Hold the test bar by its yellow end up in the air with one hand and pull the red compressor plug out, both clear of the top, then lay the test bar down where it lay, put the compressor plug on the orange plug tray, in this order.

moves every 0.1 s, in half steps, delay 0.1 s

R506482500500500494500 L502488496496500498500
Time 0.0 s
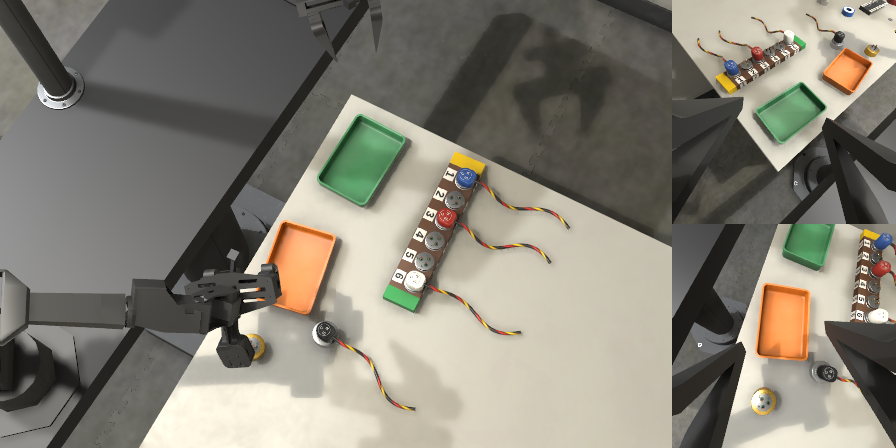C570 R443930382528581551595470495066 L486920472520564426402511483066

L512492490502498499500
L531500481509496498500
L559510468518494500500
L587518454526494499500
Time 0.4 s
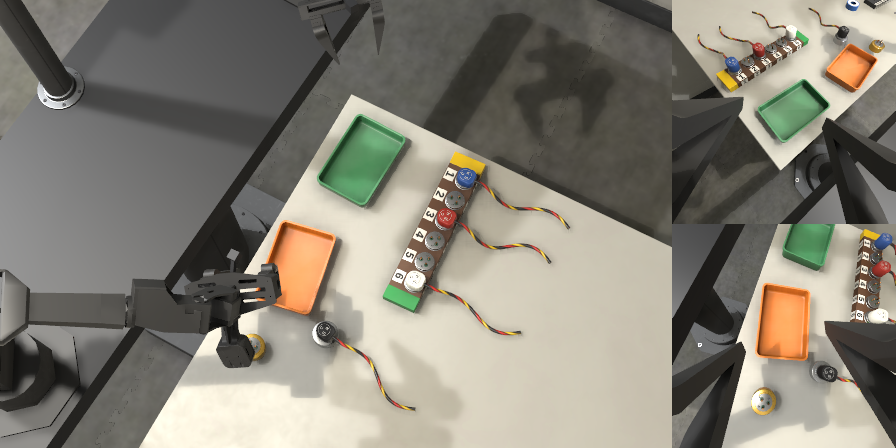C570 R443930382528581551595470495066 L488922471520567429402512483066

L606526446530494501500
L615532438531498502500
L619536435529504504500
L620540431526512506500
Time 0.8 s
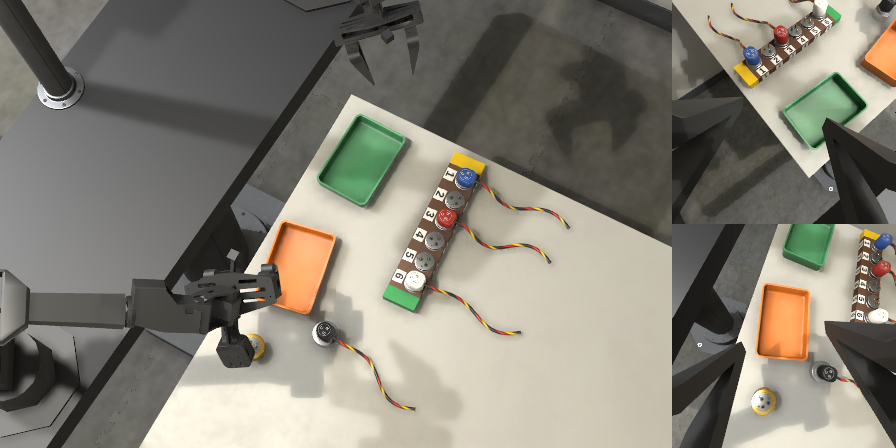C570 R443930382528581551595470495066 L503929464521580443402514485066

L617546431524520506500
L613554429521526509500
L603558433513532510500
L591556438509538511500
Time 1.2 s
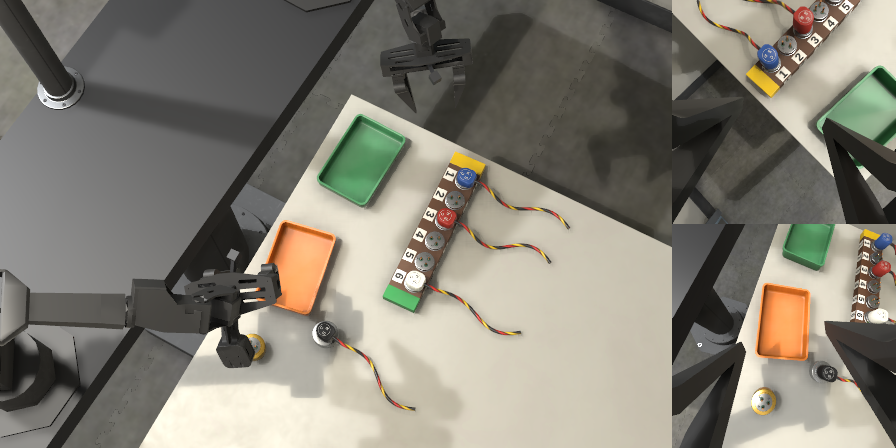C570 R443930382528581551595470495066 L520939454511589455401512499066

L575552443503542510500
L561548448499544511500
L545542454495542512500
L530536461492538509500
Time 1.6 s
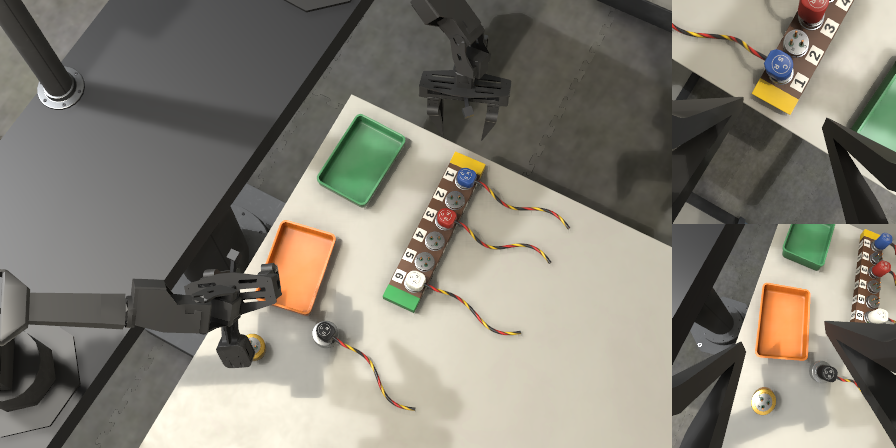C570 R443930382528581551595470495066 L531950446494591459403505524066

L521524469491532508500
L513512475491524505500
L510502481491518505500
L510498484491514502500
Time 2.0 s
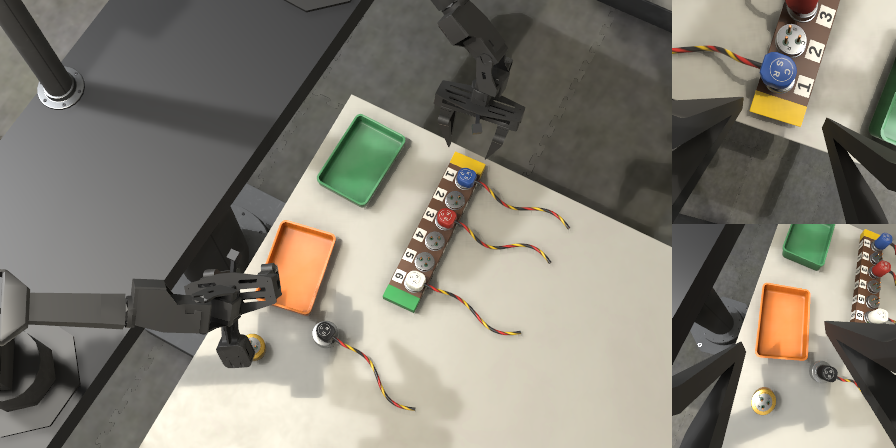C570 R443930382528581551595470495066 L532957443481589459409500541066

L510492487493510501500
hold
L511484491
hold
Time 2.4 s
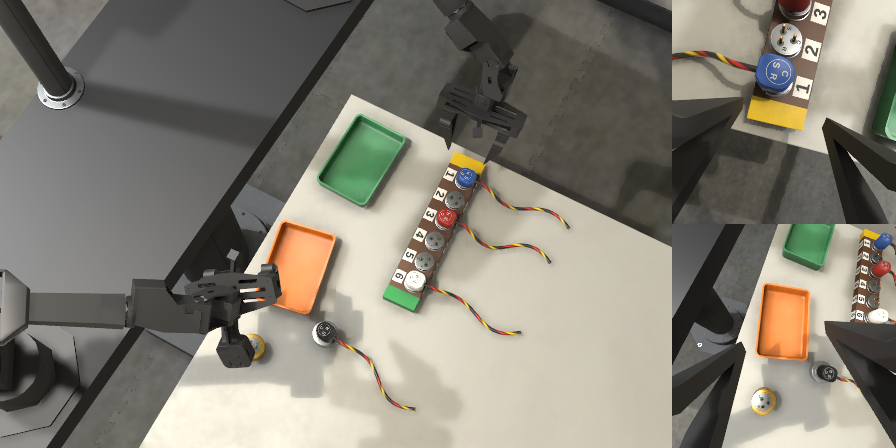C570 R443930382528581551595470495066 L532959442477588459411498546066

hold
L510494494
L506512495496500498500
L506524495
L505530496496500501500
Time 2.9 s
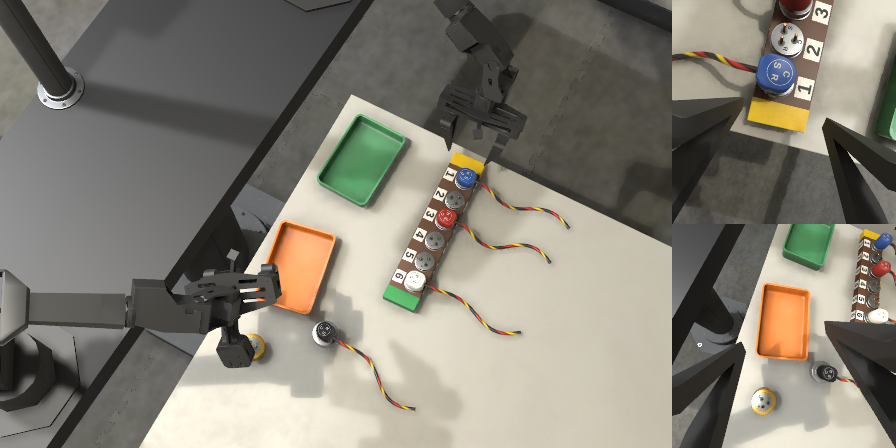C570 R443930382528581551595470495066 L532960442477588458412499547066

L500528494
L498524491497502500500
L498522491
L497520490
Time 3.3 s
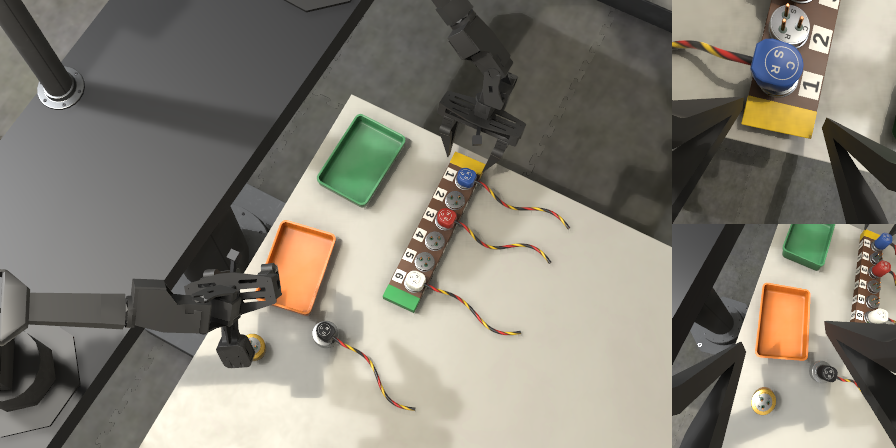C570 R443930382528581551595470495066 L532966441476588458412498547066

L497514490
hold
hold
hold
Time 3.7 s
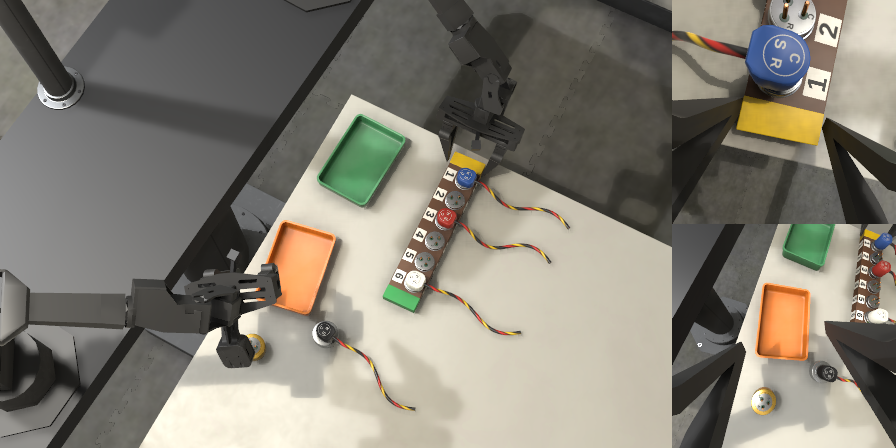C570 R443930382528581551595470495066 L532969441476588458412498548066

L498492494499500498460
L498492494499500498460
L498492494499500498460
L498492494499500498490
L498492494499500498490
L511484509497500497490
L533474532499498493500
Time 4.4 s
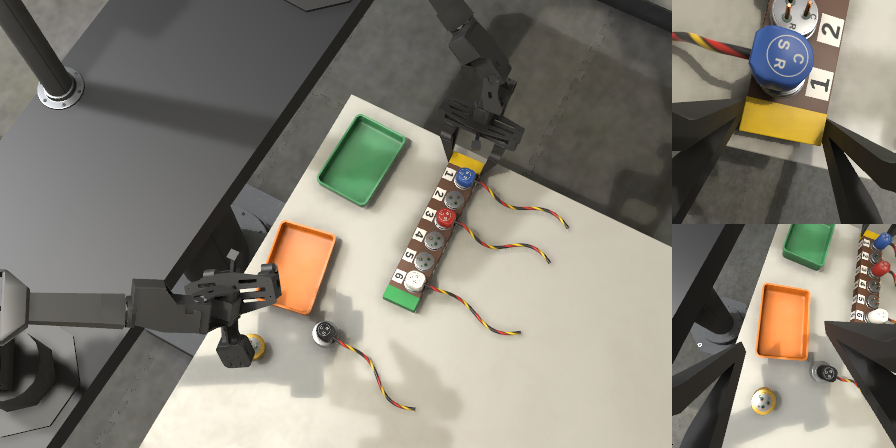C570 R443930382528581551595470496066 L532970441476588458412498548060

L548468556498498491500
L558468571
L562468576
L557470570
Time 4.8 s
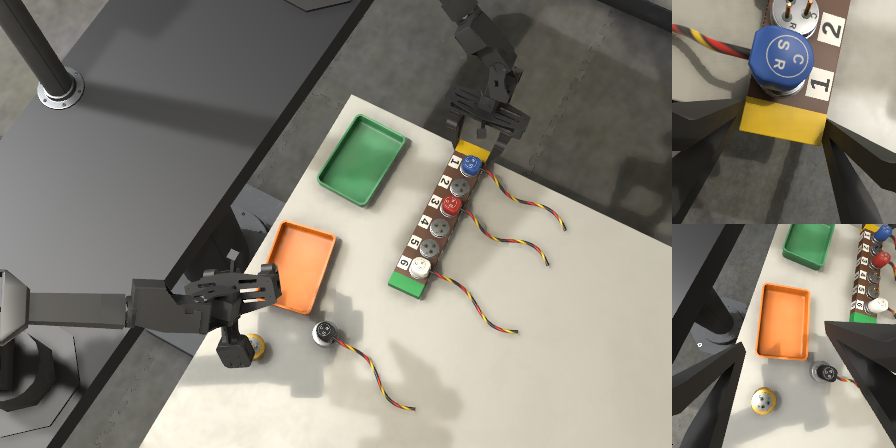C570 R443930382528581551595470495066 L536969448477588459412499548060

L546472560496498493500
L539476548496498493510
L529476533
hold
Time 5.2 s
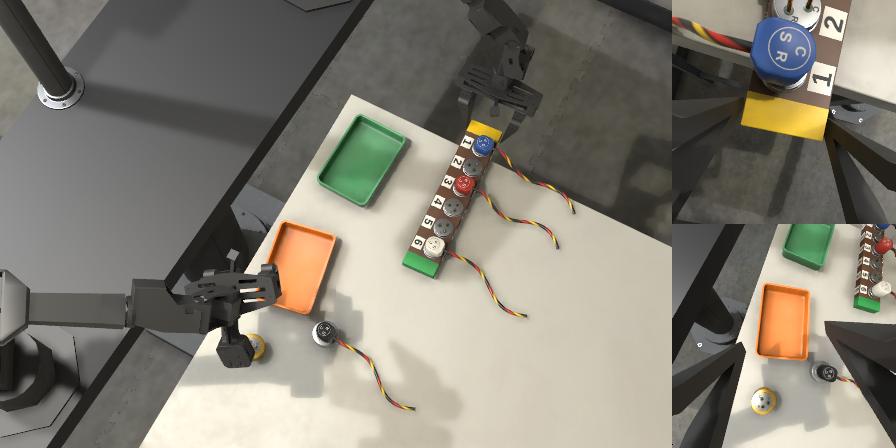C570 R443930382528581551595470495066 L542970457478589459412499547066

L511468507493502495500
L507458505492504497500
L509452508485508489500
L516452513476512481500
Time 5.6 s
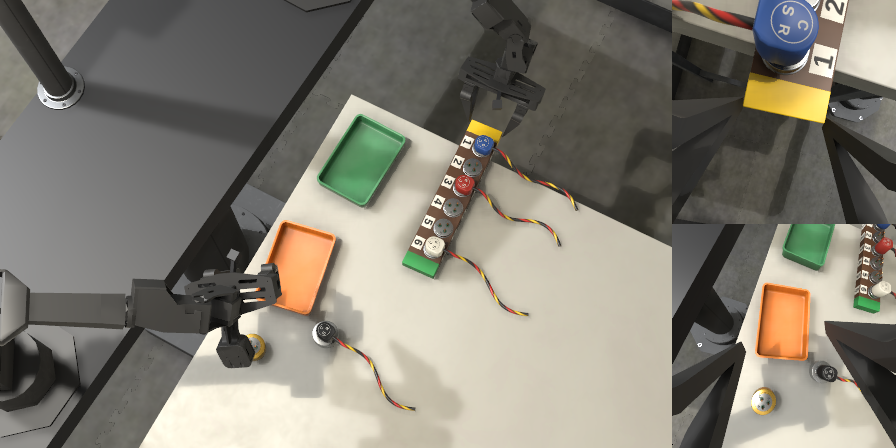C570 R443930382528581551595470496066 L542969460477588459412500548066

L519456513468516472500
L519460513466518469500
L518464511464518467500
L515464508464518467500
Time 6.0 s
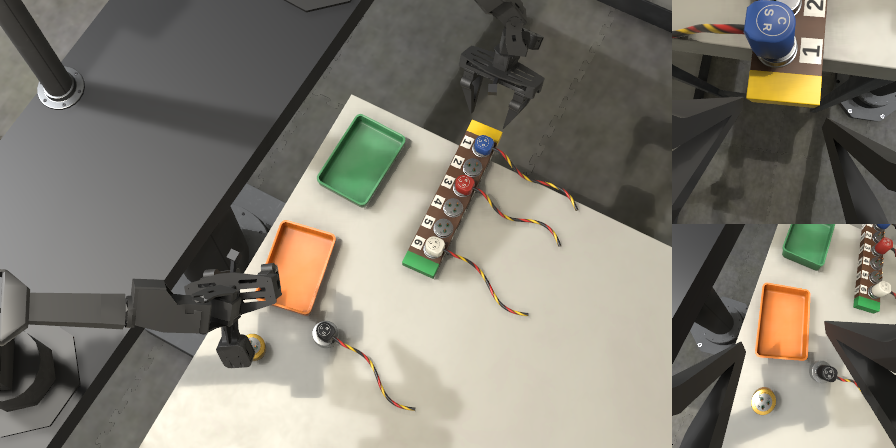C570 R443930382528581551595470495066 L544966462482584448419518557066

L514466507464518467500
L511466507464518467500
L508474506464518470500
L505486506465518472500
